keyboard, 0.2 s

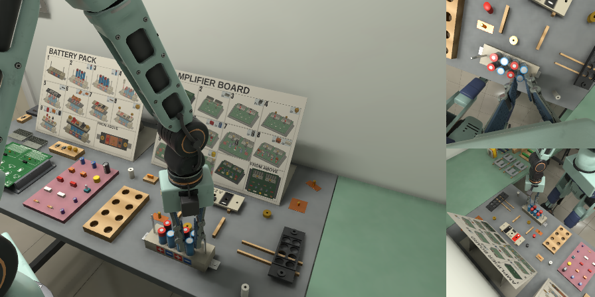R -62 592 467, 0 100 0, 97 0 23, 21. Base. Camera 675, 1 59 80, 100 -2 0

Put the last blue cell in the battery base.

> z11
